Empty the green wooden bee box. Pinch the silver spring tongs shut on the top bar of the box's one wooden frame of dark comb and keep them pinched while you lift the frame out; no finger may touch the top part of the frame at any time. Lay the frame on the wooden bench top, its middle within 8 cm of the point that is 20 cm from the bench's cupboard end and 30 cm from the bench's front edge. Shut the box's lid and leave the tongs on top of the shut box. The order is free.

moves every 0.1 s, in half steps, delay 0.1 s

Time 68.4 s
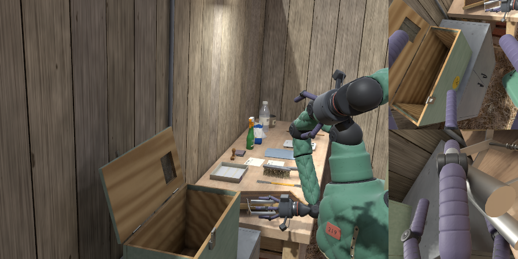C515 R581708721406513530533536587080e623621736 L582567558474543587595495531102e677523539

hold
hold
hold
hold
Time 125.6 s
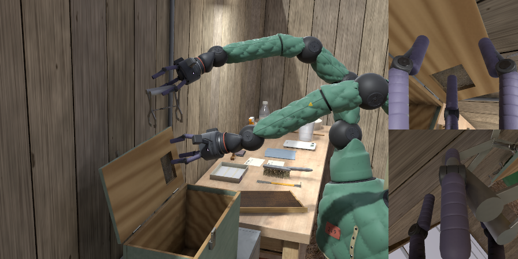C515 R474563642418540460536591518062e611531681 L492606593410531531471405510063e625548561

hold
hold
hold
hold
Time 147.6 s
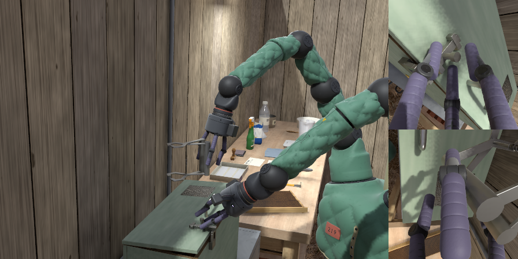C515 R517616603475596485414471459062e597525664 L513642551428564525439424521031e626547537

R501530501 L499500501
R501534501500498503500 L501500501
R501536501
R503538500 L506500500
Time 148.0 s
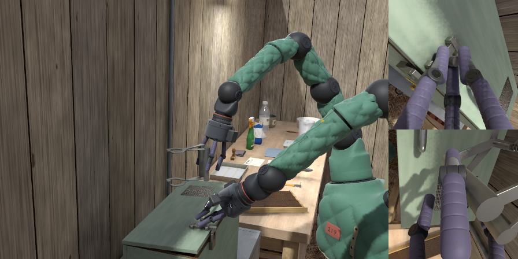C515 R517621604474595485414470458062e595526664 L512643552427564525440423521013e625549538

R501538499 L501500501
R503538497 L497500503
R501538499 L490500505
R501536499499500501500 L483500507
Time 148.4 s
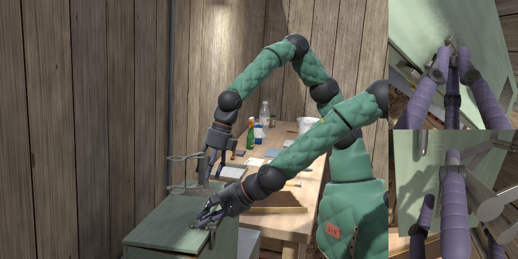C515 R517627603474595485414470458062e593528663 L512643552427564525440423521012e625549538

R500536500 L481500507
R501536501 L483500507
R501534501 L490502505
R503528500 L497506503
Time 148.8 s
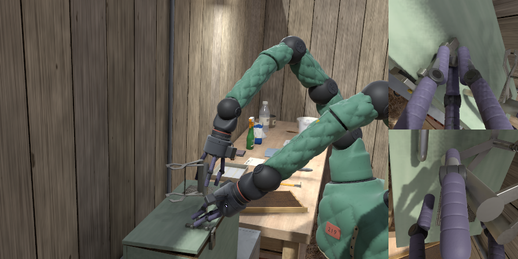C515 R517634603474595484414470458062e591530662 L509643553428564525439423521012e623550538

R503522500500500503500 L501506501
R504518501 L504510498
R504518501 L504512498
R503518500 L506510500
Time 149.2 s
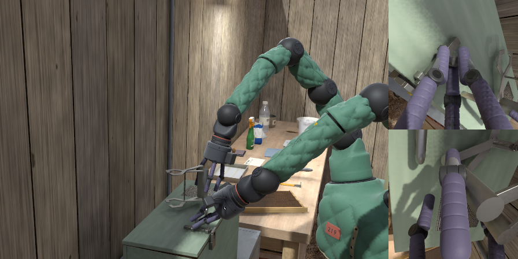C515 R517638603473595484415469458062e589531661 L508645553427564525440423521012e622551539

R503516500 L508506497
R501514499 L514502496
R503510500 L522502493
R504506498500500500504 L529502491
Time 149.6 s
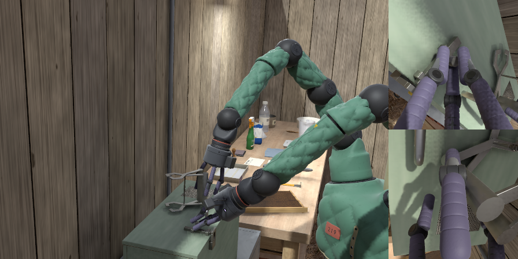C515 R516642604473595484415469458062e587532660 L508646553427564525440423521012e622552538

R504502498 L532502491
R504500498500500500510 L529502491501500499518
R504500498500500500505 L522500493
R504502498500500500514 L517500496501500499523
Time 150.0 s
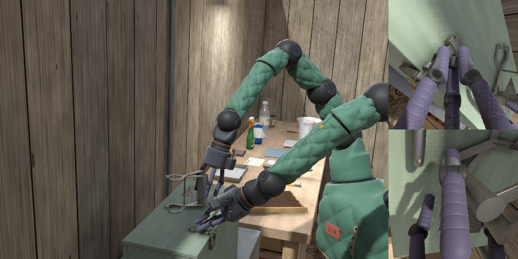C515 R517643604473595484415469458065e587533660 L512646552427564525440423521012e624551537

R503500500 L511500497
R503500500500500500510 L511498497499500499524
R506502500 L515492498
R506502500500500500520 L518486498500500500508
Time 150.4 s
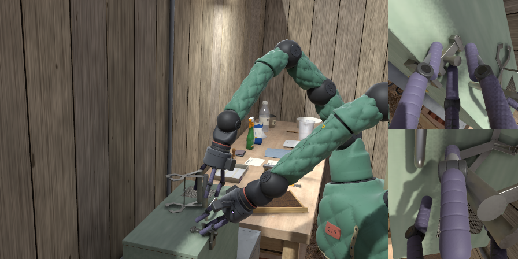C515 R517643603473595484415469458075e587533660 L513646551427564525439423521037e625550537

R504500501 L529476494
R504500501499500501511 L542468489500500500504
L556458483500500500500
L567452479500500500505
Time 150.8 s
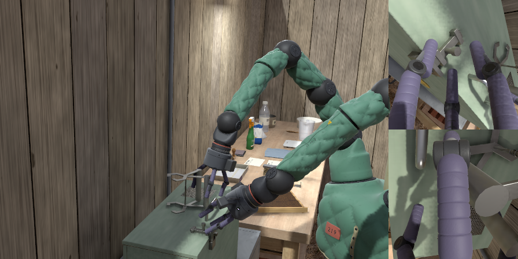C515 R517644603473595484415469458101e586533660 L518643550427564525439423521043e628547536

R504498501 L579450474
R507496501 L590450471500500500506
R510492504 L602450467
R516484506 L606450466500500500507
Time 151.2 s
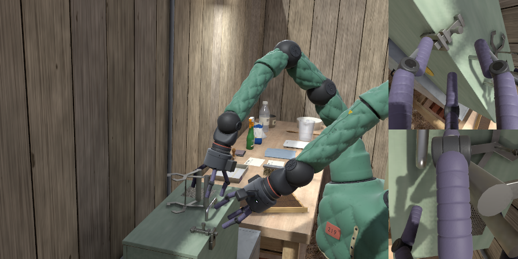C515 R517644604473595484415469458101e586533660 L530635545427564525440423521054e639540534

R525472511 L602452467
R535462515 L593456471
R544448520 L574466477
R551438524 L554476484
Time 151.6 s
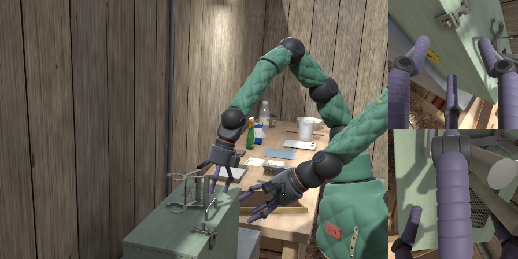C515 R521640605473595484415468458101e590531662 L545628540427564525440423521061e654532533

R557426527 L534486492
R563418529 L517492496
R571412531
R578412535
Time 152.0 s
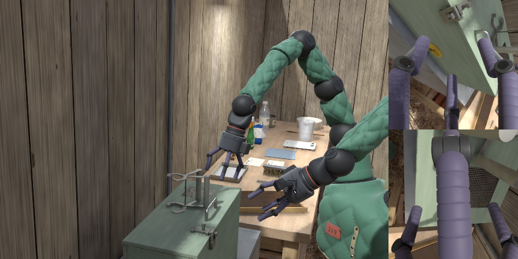C515 R530629609472595484415468458101e600525668 L550626539427564525440423521061e660529534

R591418539
R600426541501498499500
R603436544
R599444543
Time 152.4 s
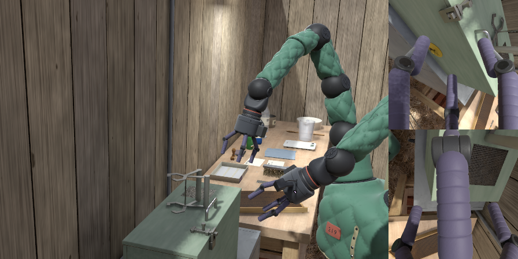C515 R543617615472595484415468458101e615519677 L550626538427564525439423521061e660529533

R581458535
R561468525
R538482515
hold
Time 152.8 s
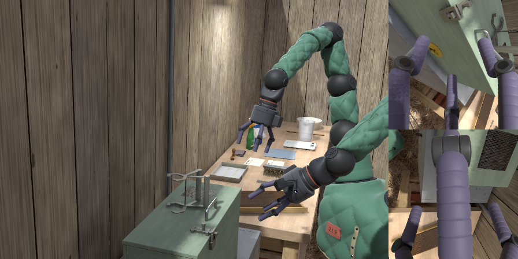C515 R556610621472595484415468458101e629517687 L551626539427564525439423521061e660529533

hold
hold
hold
hold
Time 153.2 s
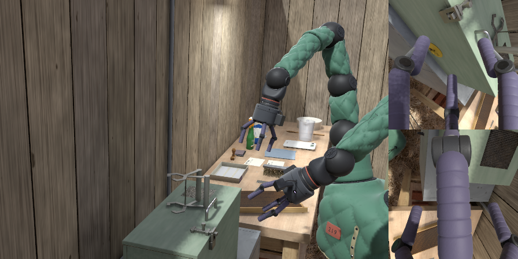C515 R557610621473595484415469457101e631517688 L550626538427564525439423521061e660529533

hold
R501496501
R500498503
hold
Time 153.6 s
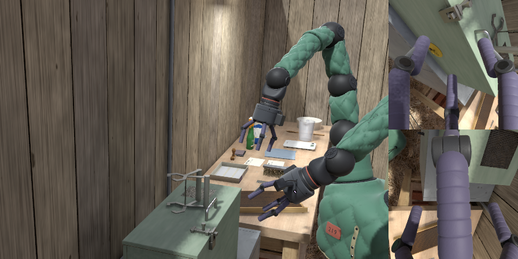C515 R557609621473595484415469457101e631517688 L550626539427564525439423521061e660529533

hold
hold
hold
hold
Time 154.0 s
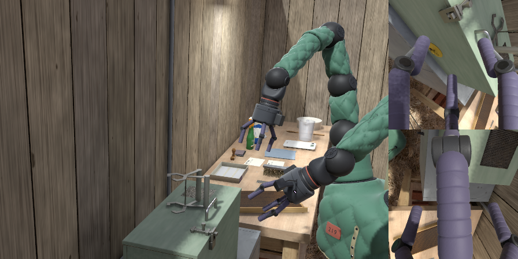C515 R557610622473595484415469457101e631517688 L550626538427564525439423521061e660529533

hold
hold
hold
hold
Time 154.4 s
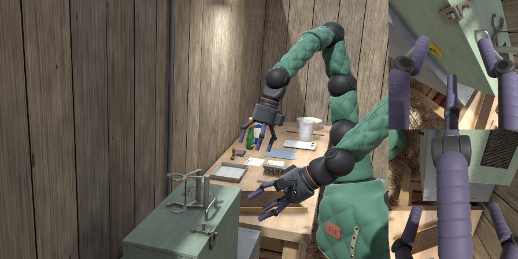C515 R557610622473595484415469457101e631517688 L550626538427564525439423521061e660529533

hold
hold
hold
hold
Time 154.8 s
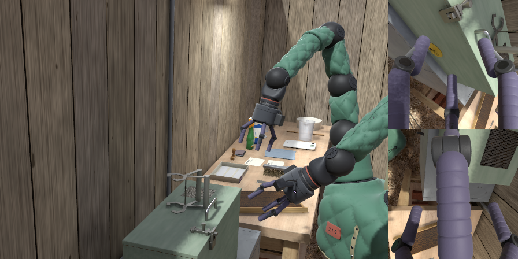C515 R557610622473595484415469457101e631517688 L550626538427564525439423521061e660529533

hold
hold
hold
hold
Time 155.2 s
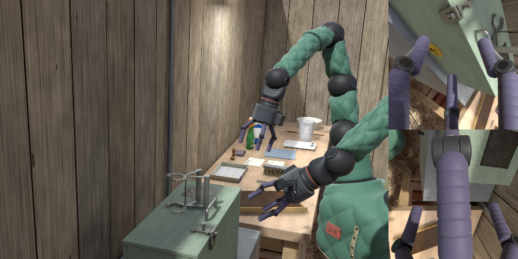C515 R557610622473595484415469457101e631517688 L550626538427564525439423521061e660529533

done
